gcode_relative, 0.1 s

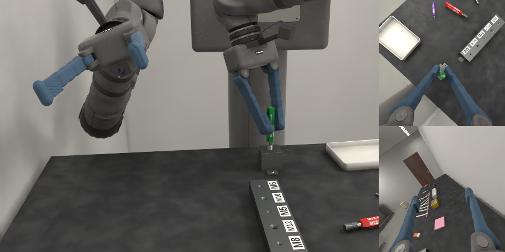R 637 -241 271, 100 0 -7, -3 -94 -34, 124. L 349 12 89, 31 27 -91, 65 -76 0, 11. Camera 1231 -57 421, -93 -9 -35, -8 100 -4

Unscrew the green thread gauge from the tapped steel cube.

T2 G91 G1 X0.0 Y0.0 Z0.0 A0.0 B0.0 C0.0 S25.2
